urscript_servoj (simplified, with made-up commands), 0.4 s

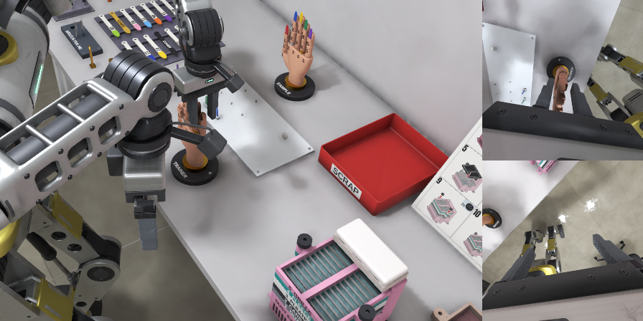R joints -6 122 36 121 -48 94 -135, 296 -274 1157, 0 0 -100, 0 -100 0, 110. L joints 110 33 -107 112 -77 78 13, 389 98 985, 0 0 -100, -89 -46 0, 32. Torso joints 409. Base. Camera 334 -767 1758, 11 68 -72, 99 -10 6
right: servoj([-0.1074, 2.1366, 0.6365, 2.1139, -0.8344, 1.6480, -2.3490])
right: rq_move(0)
left: servoj([1.9193, 0.5712, -1.8697, 1.9509, -1.3377, 1.3656, 0.2214])
left: rq_move(180)
set_torso([0.409])
set_base([0.000, 0.000, 0.0000])

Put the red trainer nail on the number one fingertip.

right: servoj([-0.1080, 2.1387, 0.6377, 2.1141, -0.8332, 1.6469, -2.3479])
left: servoj([2.0117, 0.6551, -1.7972, 1.9442, -1.2323, 1.4884, 0.1457])
set_base([0.000, 0.000, -0.0001])
